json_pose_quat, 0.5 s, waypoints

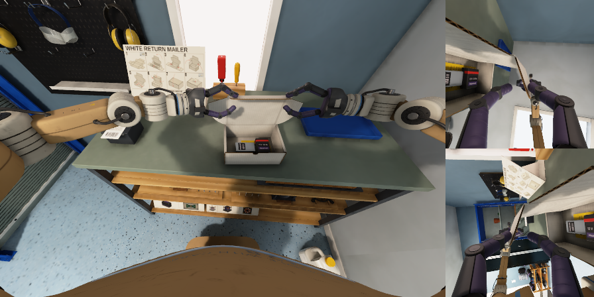R 514 -218 244, 34 92 -17, -14 -12 -98, 27, tips 0 -22 146, 0 21 147. L 515 -34 243, 33 -93 -17, 14 -13 98, 27, tips 0 22 146, 0 -21 147. Base. Head 0 52. Camera 96 -1 531, 62 0 -79, 0 -100 0
{"right": {"position": [0.514, -0.218, 0.244], "rotation": [0.640, -0.745, 0.168, -0.086], "gripper": 0.027, "thumb": [0.000, -0.022, 0.146], "index": [0.000, 0.021, 0.147]}, "left": {"position": [0.515, -0.034, 0.243], "rotation": [0.639, 0.747, 0.165, 0.080], "gripper": 0.027, "thumb": [0.000, 0.022, 0.146], "index": [0.000, -0.021, 0.147]}, "base": [0.000, 0.000, 0.000], "head": [0.000, 0.901]}

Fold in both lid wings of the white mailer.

{"right": {"position": [0.536, -0.299, 0.231], "rotation": [0.627, -0.672, 0.381, 0.098]}, "left": {"position": [0.535, 0.048, 0.228], "rotation": [0.625, 0.674, 0.382, -0.098], "gripper": 0.026, "thumb": [0.000, 0.021, 0.146]}}
